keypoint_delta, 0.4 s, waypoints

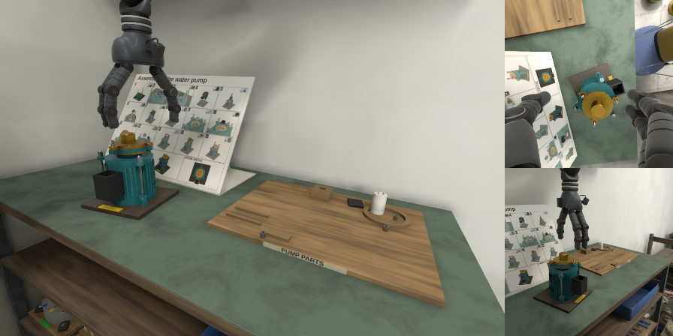R -254 76 609, 0 100 0, -65 0 -76, 133, tips 0 -79 177, 15 77 178, -15 77 179. Base. Camera 303, 1 30 95, 100 -4 0

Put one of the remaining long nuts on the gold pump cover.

R619530473450501496549500503t500512499i500479499m500480499 B500500500
